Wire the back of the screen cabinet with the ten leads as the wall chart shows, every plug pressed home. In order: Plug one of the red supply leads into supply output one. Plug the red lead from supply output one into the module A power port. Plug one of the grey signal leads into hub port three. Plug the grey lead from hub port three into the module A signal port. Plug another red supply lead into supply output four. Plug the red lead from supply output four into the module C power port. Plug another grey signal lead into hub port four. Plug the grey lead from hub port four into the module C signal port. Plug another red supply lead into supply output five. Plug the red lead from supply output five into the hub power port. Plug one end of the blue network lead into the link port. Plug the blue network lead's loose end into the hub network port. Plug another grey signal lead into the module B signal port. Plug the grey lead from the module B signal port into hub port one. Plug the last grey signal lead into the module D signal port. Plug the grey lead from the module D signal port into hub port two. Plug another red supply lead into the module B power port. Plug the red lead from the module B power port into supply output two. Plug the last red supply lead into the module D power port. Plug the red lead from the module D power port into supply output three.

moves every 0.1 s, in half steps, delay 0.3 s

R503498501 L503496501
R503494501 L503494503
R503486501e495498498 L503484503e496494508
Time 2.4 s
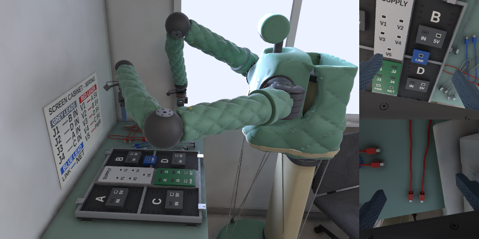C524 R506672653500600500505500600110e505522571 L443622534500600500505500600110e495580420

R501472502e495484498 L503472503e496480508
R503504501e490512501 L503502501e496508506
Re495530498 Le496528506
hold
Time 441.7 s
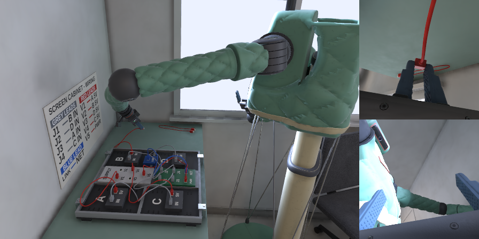C524 R601617613460414468421514560110e746635623 L447668595539583540447484584016e458564469

L479468367484524563500
L479478367481520562500e545480398
Re494504502 L479488367480516558500e557524389
Re494504502 L479496366479514556500e561538390
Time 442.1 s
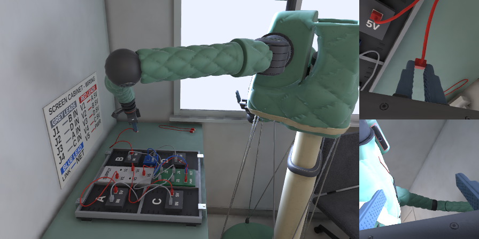C524 R601618613460414468421514560110e746635623 L443659569506596527475475594016e462545450

L479504366479512556500e561530407
L480508369477510557500e558524418
L484510381477508550500e560538424
L485512391477506544500e555532432
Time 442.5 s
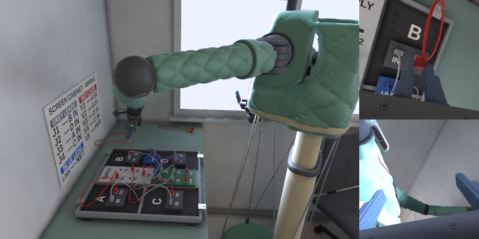C524 R601618613460414468421514560110e746635623 L439657545475595517493481598016e474546427

L490530423485504531500
L494548460491502518500
L499562485496502508500
L501564497
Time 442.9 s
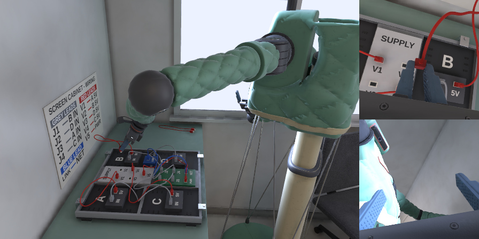C524 R601618613460414468422514560110e746635623 L435660518441581505505497600016e487551410

L504560501e480522528
L504550501e481518526
L504526499e489510517
L504508499
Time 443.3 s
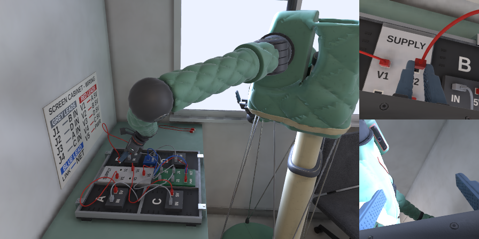C524 R601618613460414469421515560110e745636623 L434673515437578504506500600016e486556411

hold
hold
hold
hold
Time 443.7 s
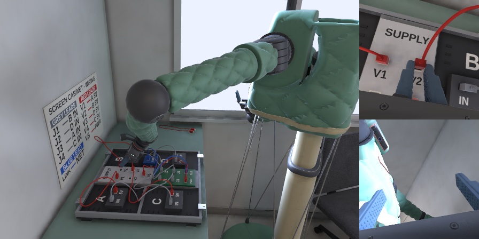C524 R601617613460414468421514560110e746635623 L434678515437578504506500600016e484558414

L501496504
hold
L503496503
hold
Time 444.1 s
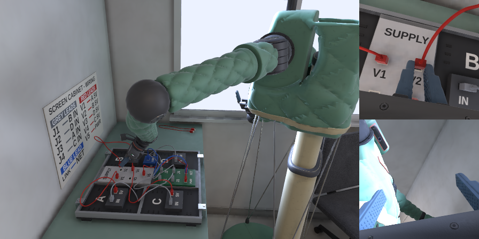C524 R601618613460414469421514560110e746635623 L434678515437578504506500600016e484559415

hold
hold
hold
hold
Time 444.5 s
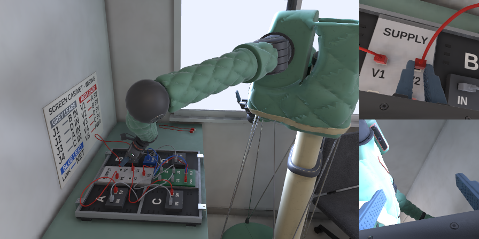C524 R601618613460414468421514560110e746635623 L434678515437578504506500600016e483559415

hold
L502506499499500485500
L500514500496500472500
L500514500498500475500e496506508
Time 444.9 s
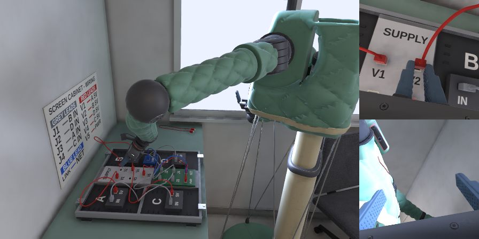C524 R601618613460414468421514560110e746635623 L434678515437578504506500600016e483559415

L500510500e503518501
L499506498500500500500
L494500500500500506500
L494502502501500515500
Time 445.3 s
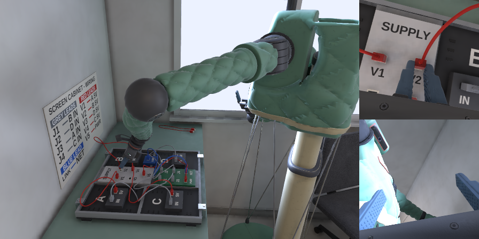C524 R601618613460414469421515560110e746635623 L434682515449586503506500600016e483558416

L499504503501500521500
L506506500501500521500
L509508497501500516500
L512512498
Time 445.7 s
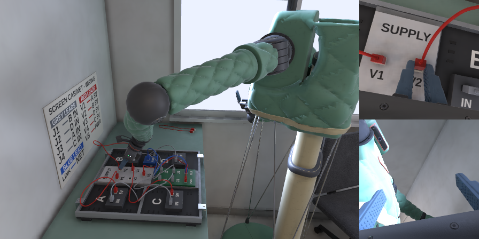C524 R601618613460414468421514560110e746636623 L433682515444583503506500600016e483560415

L513512500
L509512501
L503510503
L500506500
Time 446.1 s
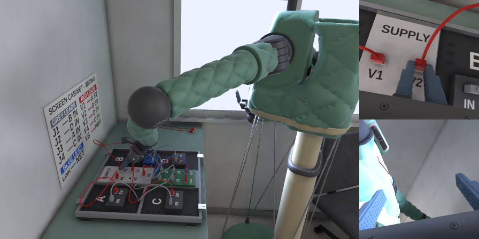C524 R601618613460414468422514560110e745636623 L434683515435576504506500600016e484564415

hold
hold
L502506499
L502502499
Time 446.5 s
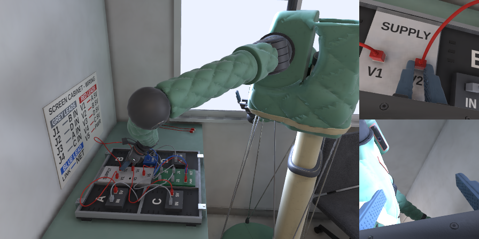C524 R601618613460414468421514560110e745636623 L434684515436577503506500600016e484564416

L502500499
L502498499
hold
hold
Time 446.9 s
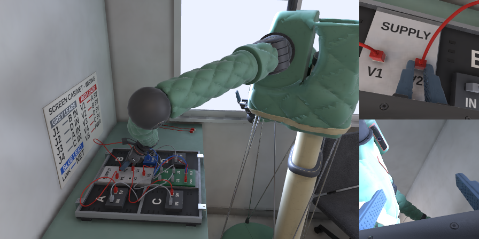C524 R601618613460414468421514560110e745636623 L434684515436577504506500600016e484564416

hold
hold
L502498499500498500510
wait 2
L503496501
